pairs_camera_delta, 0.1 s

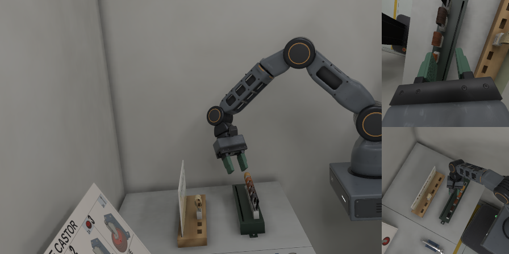R 152 134 1414, 28 89 -35, -93 15 -35, 39. Camera 602, -10 -97 -22

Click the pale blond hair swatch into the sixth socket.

position x=-7 y=+4 z=-8 rotation rx=+0.8 ry=+9.8 rz=+2.1
